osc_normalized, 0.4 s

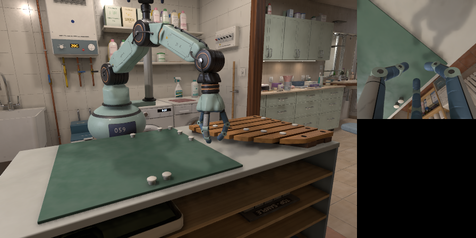R 636 200 81, 5 0 -100, 99 13 5, 39, tips 0 -27 147, 24 14 147, -23 14 147. Base. Camera 1193 -187 294, -88 42 -21, 43 90 -3

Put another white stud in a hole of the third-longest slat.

[0.191, -0.573, 0.007, 0.007, 0.028, 0.076, 0.45, 0.000, 0.000, 0.000, 0.000, 0.000, 0.000, 0.000, 0.000, 0.000, 0.000, 0.000, 0.000]
